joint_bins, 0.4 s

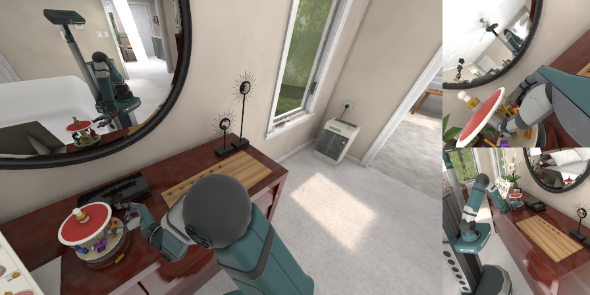R joints -60 31 130 -69 89, 322 532 148, -13 99 -3, 99 13 -1, 49, tips 15 3 125, 15 90 126, 7 44 74. Torso joints 489. Base. Camera 27 174 675, 80 0 -60, 0 -100 0

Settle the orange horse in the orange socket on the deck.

124 132 118 133 128 70 128 138 128 128 116 128 128 128 128 128 128 128 128
